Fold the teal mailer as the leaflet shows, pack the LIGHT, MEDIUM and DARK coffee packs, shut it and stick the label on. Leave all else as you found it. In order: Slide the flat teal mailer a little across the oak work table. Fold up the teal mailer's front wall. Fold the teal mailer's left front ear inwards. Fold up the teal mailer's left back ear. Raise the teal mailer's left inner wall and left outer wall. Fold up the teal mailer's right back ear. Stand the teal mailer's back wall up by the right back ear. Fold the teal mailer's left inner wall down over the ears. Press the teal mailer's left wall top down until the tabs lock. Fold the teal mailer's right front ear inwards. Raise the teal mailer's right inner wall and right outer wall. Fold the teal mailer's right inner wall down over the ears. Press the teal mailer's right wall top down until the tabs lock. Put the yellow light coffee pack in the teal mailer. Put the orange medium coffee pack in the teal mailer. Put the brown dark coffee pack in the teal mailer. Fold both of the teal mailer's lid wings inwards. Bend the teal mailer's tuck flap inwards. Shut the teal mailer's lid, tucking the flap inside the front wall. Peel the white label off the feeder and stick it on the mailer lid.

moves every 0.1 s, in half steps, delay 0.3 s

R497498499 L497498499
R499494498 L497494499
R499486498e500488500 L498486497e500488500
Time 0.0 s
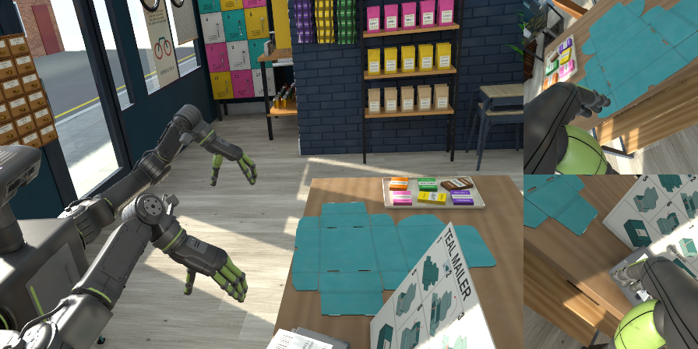C524 R457641427501600500599499488096t515488623i521606624m504606625r487607622l472604602e407615359 L462627529501600499401501513096t515512623i521394624m504394625r487393622l472396602e393627571

R496474498e500476500 L498474497e500476500
R496464498e500466500 L498462497e500466500
R499456498e501460502 L497454499e502460499
R499444498e499452503 L497444499e503454498
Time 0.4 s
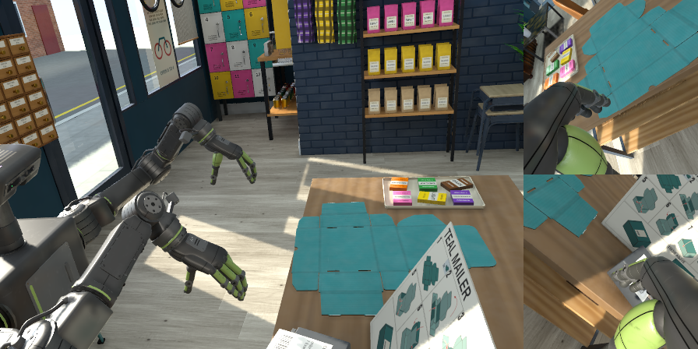C524 R457639427501600500599499488096t515488623i521606624m504606625r487607622l472604602e407614360 L462626529500600499401500513096t515512623i521394624m504394625r487393622l472396602e394626571

R497448499e499454503 L499450498e503456498
R497456499e501460502 L498456497e502460499
R497460499e500460500 L496458498e498460501
R498460497e500462500 L496460498e498460501
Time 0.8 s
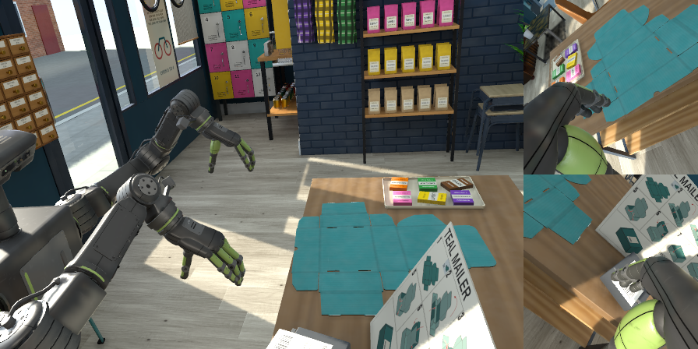C524 R457629426501600500599499488096t515488623i521606624m504606625r487607622l472604602e407605360 L462615530501600499401501513096t515512623i521394624m504394625r487393622l472396602e394617571

R498462497e500464500 L497462499e498464501
R496464498e500464500 L497460499e500464500
R497462499e501464502 L499460498e500464500
R497462499e501464502 L498460497e500464500
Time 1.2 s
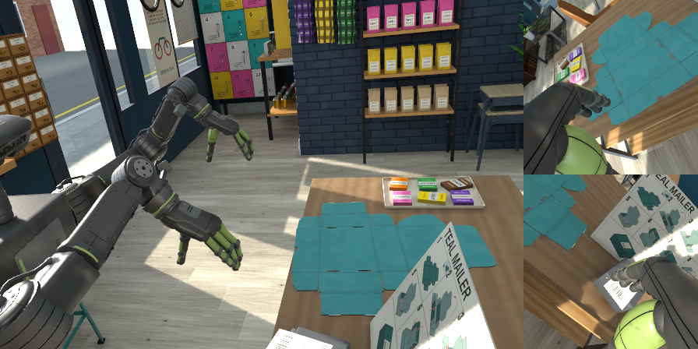C524 R457620426501600500599499488096t515488623i521606624m504606625r487607622l472604602e407594360 L462606529500600499401500513096t515512623i521394624m504394625r487393622l472396602e394607571

R497462499e501464502 L496462498e500464500
R498460497e500462500 L496460498e500464500
R498460497e500464500 L497460499e500464500
R496464498e502466499 L499462498e500466500
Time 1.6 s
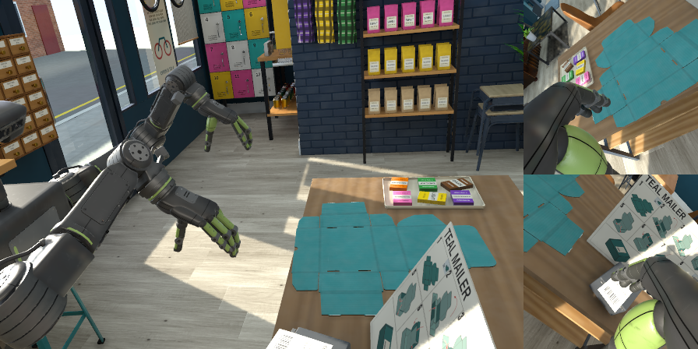C524 R457613427501600500599499488096t515488623i521606624m504606625r487607622l472604602e407588360 L462599529500600499401500513096t515512623i521394624m504394625r487393622l472396602e394601571

R497460499e501462502 L498458497e500462500
R499460498e501460502 L496460498e500462500
R497458499e501460502 L496458498e500462500
R496458498e500460500 L497458499e500460500
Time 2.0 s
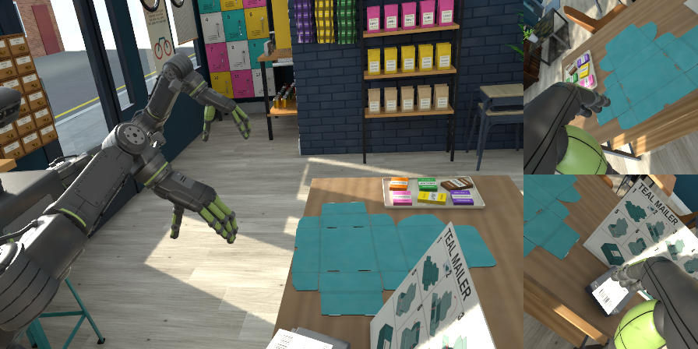C524 R457605427501600500599499488096t515488623i521606624m504606625r487607622l472604602e407580360 L462591530500600499401501513096t515512623i521394624m504394625r487393622l472396602e394593571

R496462498e502464499 L496462498e498462501
R498474497e502470499 L496474498e493468504
L498486497
R497496499
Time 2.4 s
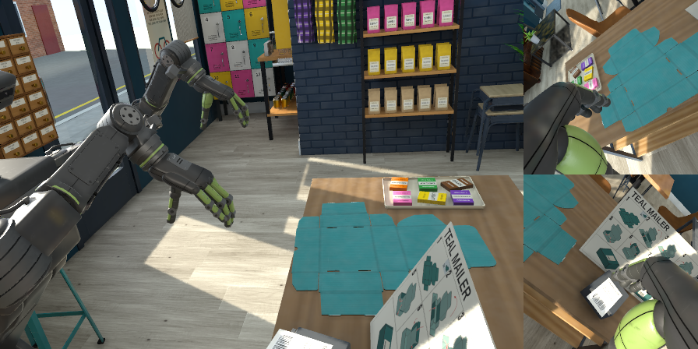C524 R457596427501600500599499488096t515488623i521606624m504606625r487607622l472604602e407572360 L462583530500600499401500513096t515512623i521394624m504394625r487393622l472396602e394584571

L497496499
hold
hold
hold
